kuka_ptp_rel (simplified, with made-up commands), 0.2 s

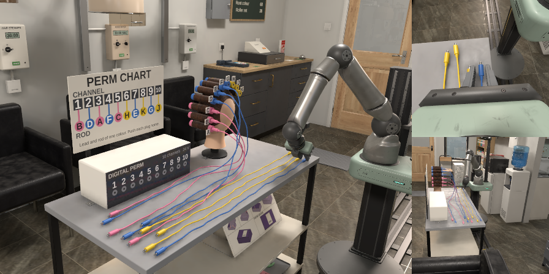R joints 49 36 17 116 -33 75 -9, 254 -261 823, -71 0 -70, -1 100 0, 22. Torso joints 437. Base. Camera 1755 364 1429, -74 -59 -32, -63 77 4

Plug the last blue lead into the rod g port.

PTP_REL {A1 -0.10, A2 0.55, A3 -0.21, A4 0.08, A5 -0.24, A6 -0.56, A7 0.30}
